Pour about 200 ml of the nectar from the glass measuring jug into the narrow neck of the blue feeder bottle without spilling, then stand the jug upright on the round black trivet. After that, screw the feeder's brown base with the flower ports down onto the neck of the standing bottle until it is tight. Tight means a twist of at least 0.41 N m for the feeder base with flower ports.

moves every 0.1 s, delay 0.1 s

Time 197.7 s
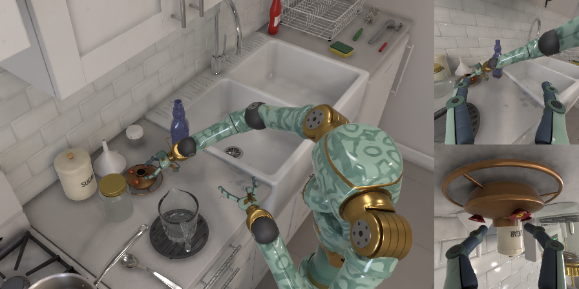C544 R439771496416553487515500401046t500471596i500528597e531717505 L514726444465507593594500535083t500550596i500451597e561747354

R493504498
R495502498
R497500498
R500500498
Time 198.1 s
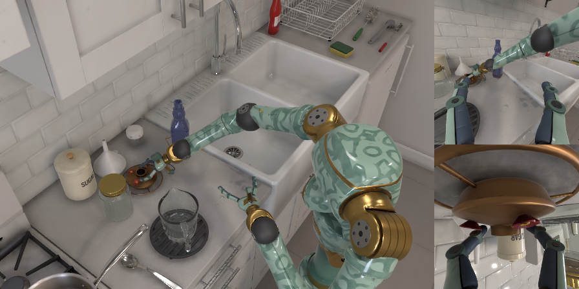C544 R436773495416553487515500401047t500470596i500528597e525715501 L514726444465507593594500535083t500550596i500451597e561747354

hold
hold
hold
hold
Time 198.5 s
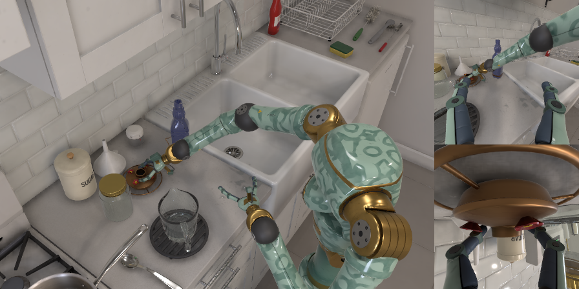C544 R436773495416553487515500401047t500471596i500528597e525715500 L514726444465507593594500535083t500550596i500451597e561747354

hold
R503498498
hold
R503499499
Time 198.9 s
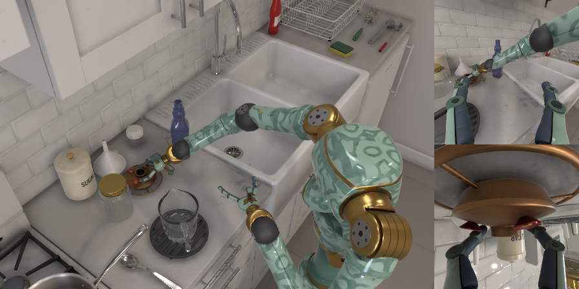C544 R436773495416553487515500401047t500470596i500528597e525715501 L514726444465507593594500535083t500550596i500451597e561747354

hold
hold
Rt500505500i500495500
hold
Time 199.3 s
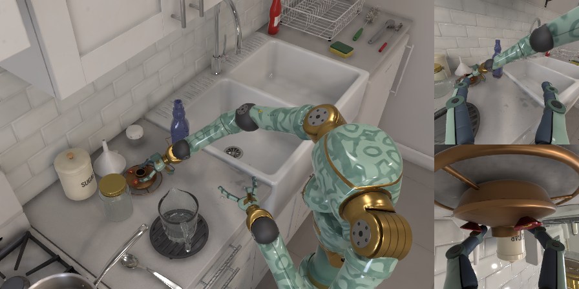C544 R436773495416553487515500401047t500471597i500528597e525715501 L514726444465507593594500535083t500550596i500451597e561747354

Rt500505500
Rt500505500i500495500
Rt500505500i500495500
Rt500505500i500494500
